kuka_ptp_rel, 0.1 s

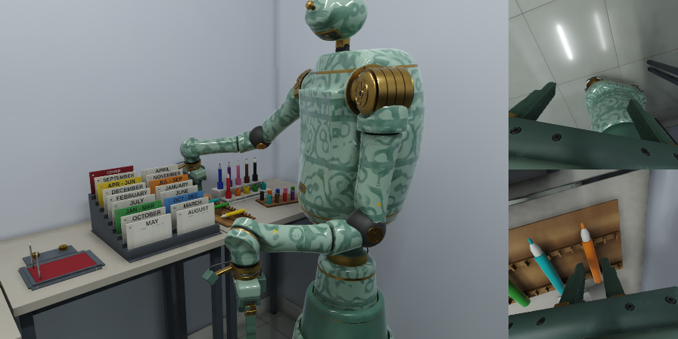R joints 32 43 -15 58 64 -107 -7, 434 -578 854, -11 -25 -96, 50 -85 16, 26. L joints 2 -1 2 98 39 -119 38, 355 247 775, 0 0 -100, 0 -100 0, 110. Torso joints 413. Base. Camera 474 1031 1321, -17 -96 -23, -98 18 -1

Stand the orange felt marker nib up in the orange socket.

R: PTP_REL {A1 0.84, A2 -0.71, A3 -0.82, A4 -2.62, A5 -1.45, A6 2.53, A7 -1.64}
L: PTP_REL {A1 0.04, A2 0.00, A3 0.00, A4 -0.05, A5 0.00, A6 0.01, A7 0.00}
